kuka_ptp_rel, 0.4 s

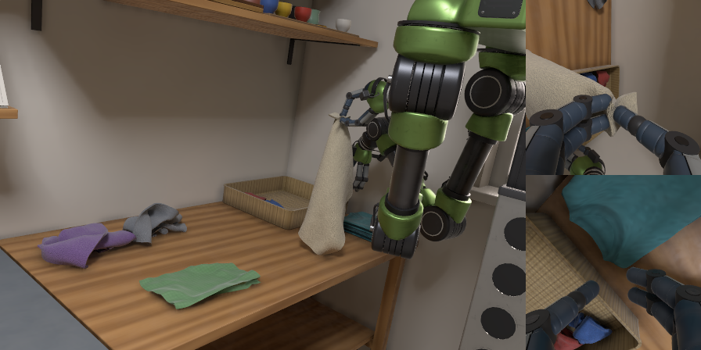R joints 11 4 131 -12 -90 -163, 499 -324 162, 14 0 -99, -84 53 -12, 28, tips 0 -23 146, 12 22 146, -12 22 147. L joints -68 19 141 -66 -79 -165, 420 -75 411, 79 0 -62, 61 -9 78, 1, tips 0 8 143, 12 -10 145, -12 -9 145. Torso joints 588. Base. Camera -286 1082 533, 63 -74 -23, -74 -66 13

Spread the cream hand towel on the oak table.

R: GRIP(28.0)
L: GRIP(0.0)
